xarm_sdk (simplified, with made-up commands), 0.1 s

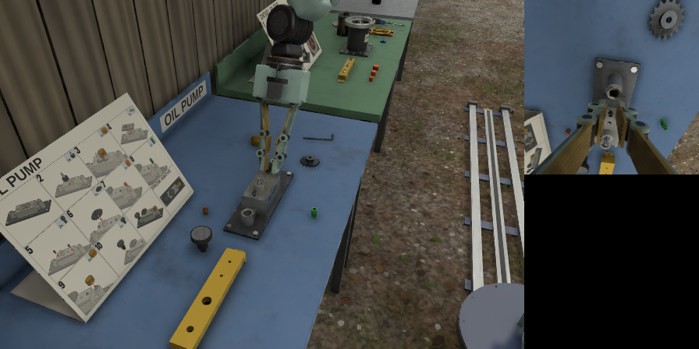R 873 208 78, 0 39 -92, -100 1 0, 18. Camera 581 1038 700, 28 -75 -60, -94 -35 -1
arm.set_servo_cartesian([872.6, 208.1, 78.1, 179.7, 22.8, -90.9])
arm.set_gripper_position(89)

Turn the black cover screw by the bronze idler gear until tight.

arm.set_servo_cartesian([872.6, 208.1, 86.5, 179.8, 21.7, -90.1])
